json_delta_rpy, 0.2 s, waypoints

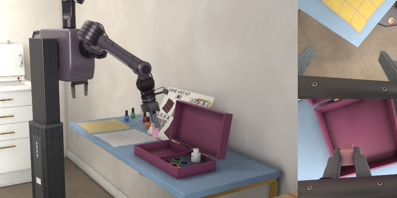R 161 -541 153, 23 -11 -97, -45 -89 0, 21. L 296 269 181, 0 0 -100, -96 -27 0, 110. Base. Camera -1158 -1817 607, 70 70 -18, 71 -71 0

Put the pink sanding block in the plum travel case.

{"right": {"position": {"x": -7.0, "y": -35.4, "z": 0.0}, "rotation": {"roll": -0.3, "pitch": -0.3, "yaw": -8.5}, "grip": 0.17}, "left": {"position": {"x": -0.5, "y": 0.3, "z": 0.0}, "rotation": {"roll": 0.2, "pitch": 0.1, "yaw": -0.4}}, "base": {"forward": -0.2, "left": 0.0, "turn_left": 0.0}}
